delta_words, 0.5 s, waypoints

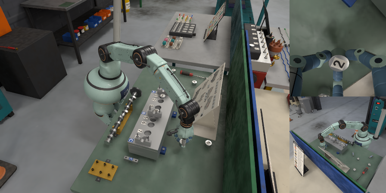R 185 894 635, -1 100 0, 17 0 99, 29, tips 0 -21 146, 20 12 146, -20 12 146. Base. Camera 945, -1 66 75, 100 2 0

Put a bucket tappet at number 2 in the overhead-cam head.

R left 39 up 122 away 154 cw 7 close 15t500512494i484491493m516490492 B500500500
